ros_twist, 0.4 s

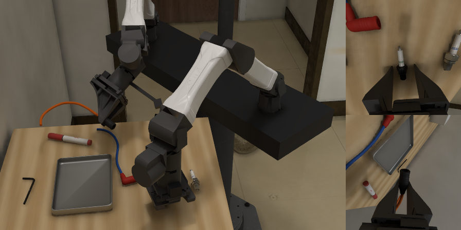R 515 115 126, 87 6 -49, 45 31 84, 18. L 504 349 12, 2 -1 -100, -94 33 -2, 48. Camera 1035 1066 901, -51 -64 -58, -77 63 -2

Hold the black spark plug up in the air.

right_twist: {linear: {x: 0.000, y: 0.000, z: 0.000}, angular: {x: 0.00, y: 0.00, z: 0.00}}
right_gripper: {position: 0.008}
left_twist: {linear: {x: 0.003, y: -0.001, z: 0.002}, angular: {x: 0.00, y: 0.00, z: -0.01}}
left_gripper: {position: 0.013}
